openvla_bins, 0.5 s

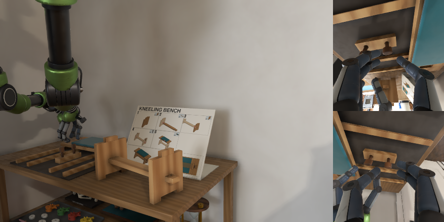R -471 123 1338, -24 93 30, -32 21 -92, 36, tips 0 -27 146, 12 26 147, -12 26 147. L -479 138 1429, 28 96 -4, 73 -19 65, 36, tips 0 27 146, 12 -26 147, -12 -26 147. Base. Camera 1169, -2 -99 -14

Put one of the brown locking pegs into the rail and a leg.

128 128 128 128 128 128 72 128 128 128 128 128 128 128 128 128 128 146 131 128 128 128 73 128 128 128 128 128 128 128 128 128 128 128 128
